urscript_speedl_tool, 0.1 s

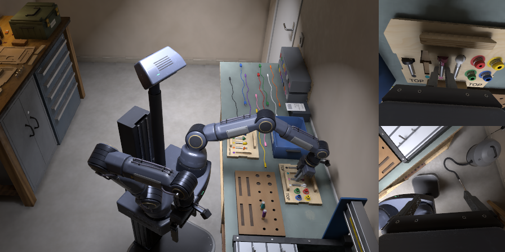R -18 1068 684, 0 100 0, -52 0 -85, 110. L 561 1393 1177, -31 95 2, -7 0 -100, 16. Base. Camera 1426, 0 66 75, 100 0 0

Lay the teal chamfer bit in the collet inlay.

speedl(in_tool([0.000, 0.000, 0.000, 0.00, 0.00, 0.00]), a=5) # right
rq_move(0) # right
speedl(in_tool([-0.013, 0.002, -0.039, 0.00, 0.00, 0.00]), a=5) # left
rq_move(218) # left
set_base([0.000, 0.000, 0.00])
